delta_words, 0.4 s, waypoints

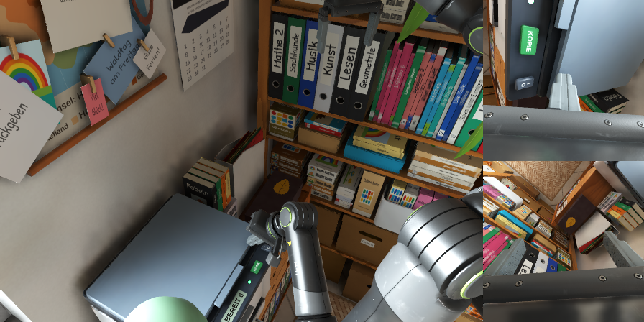R 232 346 776, 0 100 0, -96 0 -28, 110. L 16 778 542, -48 83 30, -80 -55 24, 0. Camera 1105, -1 67 74, 100 2 0

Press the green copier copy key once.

R right 1 near 2 L right 10 down 11 near 47 tipnear 1 ccw 3 tipright 1
